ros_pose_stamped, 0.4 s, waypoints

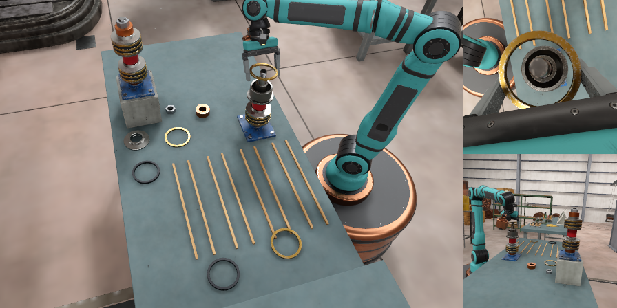R 444 -191 260, 0 48 -88, 100 0 0, 99. Camera 890 746 1111, -22 -58 -79, -95 30 4
pose: {position: {x: 0.4436, y: -0.1914, z: 0.2597}, orientation: {x: -0.685, y: -0.685, z: -0.175, w: 0.176}}
gripper: {position: 0.0989}

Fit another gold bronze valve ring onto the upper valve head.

pose: {position: {x: 0.4432, y: -0.1968, z: 0.2575}, orientation: {x: -0.683, y: -0.682, z: -0.183, w: 0.185}}
gripper: {position: 0.0840}
